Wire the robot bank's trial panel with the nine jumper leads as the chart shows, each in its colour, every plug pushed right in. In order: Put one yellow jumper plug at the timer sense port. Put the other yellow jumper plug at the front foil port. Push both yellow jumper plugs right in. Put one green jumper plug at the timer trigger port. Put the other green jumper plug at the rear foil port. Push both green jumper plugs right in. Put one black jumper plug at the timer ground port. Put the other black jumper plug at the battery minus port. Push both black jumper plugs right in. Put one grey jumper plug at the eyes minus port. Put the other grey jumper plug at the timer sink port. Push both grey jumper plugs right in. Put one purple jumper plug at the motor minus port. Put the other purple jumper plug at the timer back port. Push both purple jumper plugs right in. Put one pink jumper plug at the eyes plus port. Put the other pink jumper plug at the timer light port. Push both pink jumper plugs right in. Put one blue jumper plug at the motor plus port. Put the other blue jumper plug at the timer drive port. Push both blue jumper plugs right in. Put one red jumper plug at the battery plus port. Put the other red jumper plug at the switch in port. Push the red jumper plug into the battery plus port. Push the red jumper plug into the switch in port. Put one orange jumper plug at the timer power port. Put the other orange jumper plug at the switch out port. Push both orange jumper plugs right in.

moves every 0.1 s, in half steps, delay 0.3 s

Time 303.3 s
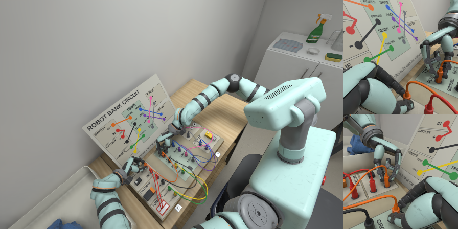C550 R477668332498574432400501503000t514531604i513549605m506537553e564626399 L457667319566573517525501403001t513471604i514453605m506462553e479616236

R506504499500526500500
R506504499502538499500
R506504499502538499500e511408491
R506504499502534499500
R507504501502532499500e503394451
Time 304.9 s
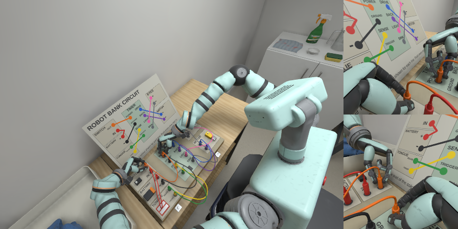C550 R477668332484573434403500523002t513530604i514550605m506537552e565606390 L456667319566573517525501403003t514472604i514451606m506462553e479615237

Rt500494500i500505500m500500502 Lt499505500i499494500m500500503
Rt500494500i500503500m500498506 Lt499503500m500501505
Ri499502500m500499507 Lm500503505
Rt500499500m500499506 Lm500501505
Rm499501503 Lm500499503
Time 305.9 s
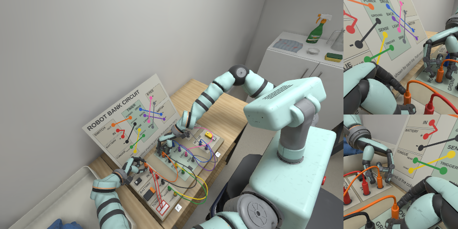C550 R477668332484573434403500524011t513523604i513556605m505536561e565606390 L456667319566573517525500403011t513477604i513444605m506463561e479615236

R517462523e521502528 L484460494
R524456531 L482454488m500500501
R537452539 L484450483
R550452544 L489450479
R560454548 L494454476
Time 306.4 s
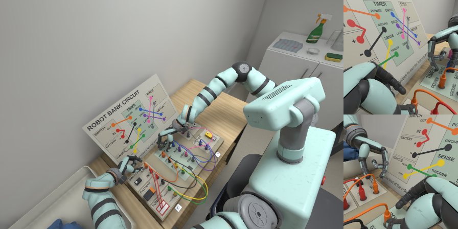C550 R479661336484573434403500524011t513523604i513556605m505536562e569605394 L453661317566573517525500403011t513477604i513444605m505463562e479615236

R565456550 L495454474
R568458551 L497456473
R569458553 L497456473
R565460548e571506539 L498460475
R557466541e560506528 L499464478
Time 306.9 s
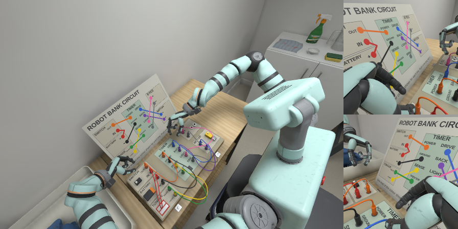C550 R495648351483573434403500524011t513523604i513556605m505536562e589602410 L449647310566573518525501403011t513477604i513444605m505463563e482613233

R544474531 L499472483
R529482520 L501482488
R514490511 L502488495
R506496504
R504496500
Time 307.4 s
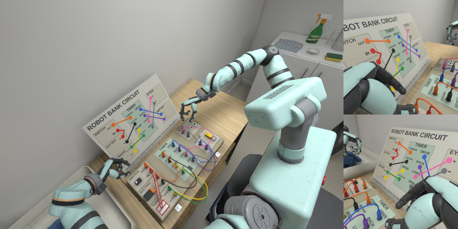C550 R508640361484573434403500524011t513523604i513556605m505536562e605602417 L448639305566573517525501403011t513477604i513444605m505463563e483612232

hold
hold
hold
hold
hold
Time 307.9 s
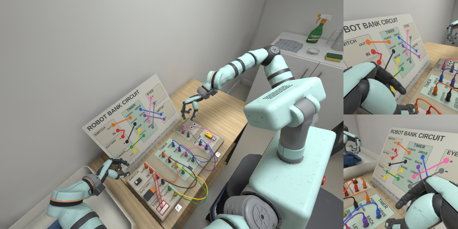C550 R508639362484573434403500524011t513523604i513556605m505536562e605602417 L448639305566573517525500403011t513477604i513444605m505463563e483612232

hold
hold
hold
hold
hold
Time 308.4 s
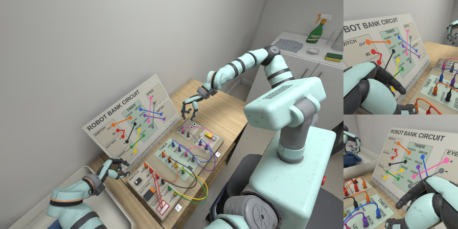C550 R508639362484573434403500524011t513523604i513556605m505536562e605602417 L448639305566573517525500403011t513477604i513444605m505463563e483612232

hold
hold
hold
hold
hold
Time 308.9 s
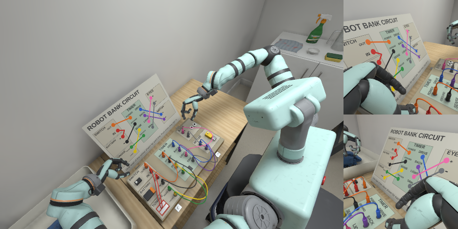C550 R508639362484573434403500524011t513523604i513556605m505536562e605602417 L448639305566573517525500403011t513477604i513444605m505463563e483612232

done
